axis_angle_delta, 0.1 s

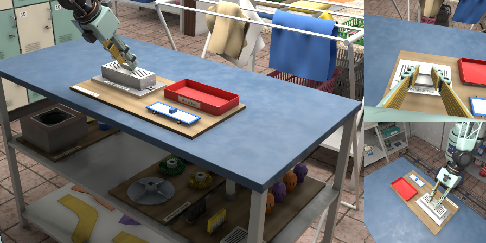R 871 361 103, 60 0 -80, 0 -100 0, 43. Camera -170 -772 645, 68 57 -45, 65 -76 0

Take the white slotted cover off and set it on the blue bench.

position: 0.1 0.0 1.5; gripper: 3.3
